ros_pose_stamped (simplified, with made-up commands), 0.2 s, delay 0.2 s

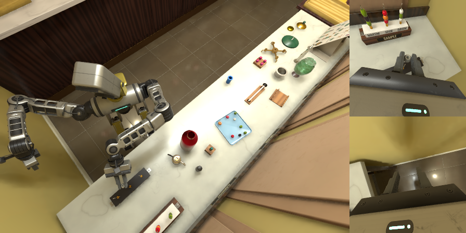R 236 -529 970, 13 -39 -91, -95 -31 0, 45. L 537 -110 1041, 76 -18 -62, -23 -97 0, 19. Base. Camera 618 96 1905, -33 18 -92, 41 91 4
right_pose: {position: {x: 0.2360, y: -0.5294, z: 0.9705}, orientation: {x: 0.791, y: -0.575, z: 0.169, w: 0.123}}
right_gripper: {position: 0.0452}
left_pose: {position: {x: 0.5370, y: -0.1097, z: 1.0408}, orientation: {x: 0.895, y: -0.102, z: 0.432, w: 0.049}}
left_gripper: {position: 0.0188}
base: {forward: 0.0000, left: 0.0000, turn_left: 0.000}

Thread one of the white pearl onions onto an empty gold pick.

right_pose: {position: {x: 0.2360, y: -0.5294, z: 0.9704}, orientation: {x: 0.791, y: -0.575, z: 0.169, w: 0.123}}
left_pose: {position: {x: 0.5400, y: -0.1777, z: 0.9900}, orientation: {x: 0.894, y: -0.103, z: 0.433, w: 0.050}}
left_gripper: {position: 0.0123}
base: {forward: -0.0002, left: 0.0001, turn_left: 0.000}
